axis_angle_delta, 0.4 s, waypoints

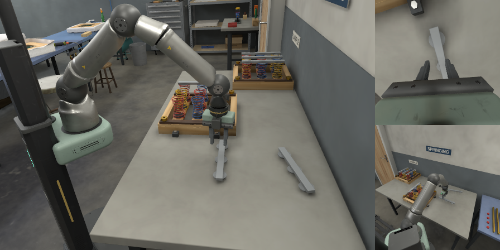R 381 -463 65, 0 1 -100, 52 -85 -1, 39. Base. Camera -252 -1086 628, 54 69 -48, 76 -64 -6

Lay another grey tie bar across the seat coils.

position: -2.3 -3.4 -3.1; rotation: -0.05 -0.01 1.00 9.2
base: 0.0 0.0 0.0
